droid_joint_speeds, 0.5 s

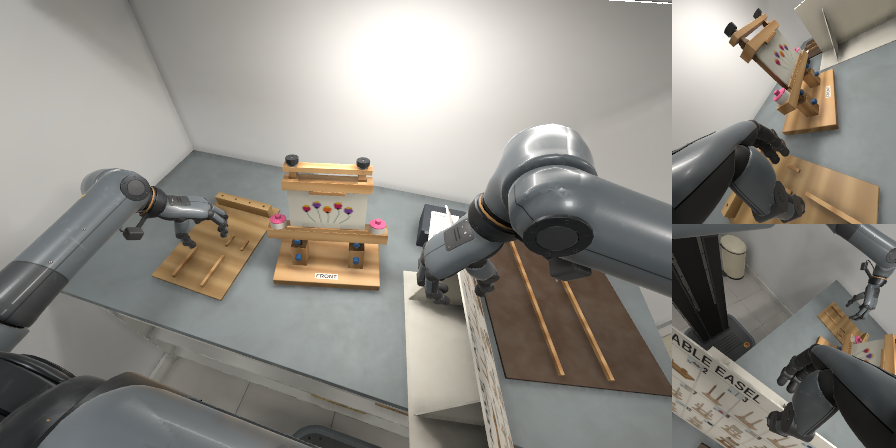R joints 60 65 -50 139 94 -88 -15, 381 -99 287, 7 -43 -90, -16 89 -43, 36, tips 17 20 124, 26 73 125, 6 73 125, -15 74 121. L joints -17 57 16 110 82 -67 -39, 448 450 139, 0 0 -100, -77 64 0, 57, tips 17 -10 124, 27 -83 125, 6 -83 125, -13 -40 66. Torso joints 692. Base. Head 17 49. Camera 125 23 684, 63 19 -75, 29 -96 0

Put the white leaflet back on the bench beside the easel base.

[-0.03, 0.02, -0.01, -0.01, -0.02, 0.02, -0.04, 0.62, 0.000, 0.000, 0.000, 0.000, 0.000, 0.000, 0.000, 0.000, 0.000, 0.000, 0.000, 0.000, 0.00, 0.00, 0.00, 0.00, 0.00, 0.00, 0.00, 0.41, 0.000, 0.000, 0.000, 0.000, 0.000, 0.000, 0.000, 0.000, 0.000, 0.000, 0.000, 0.000, 0.000, 0.000, 0.000, 0.000, 0.00, 0.00]
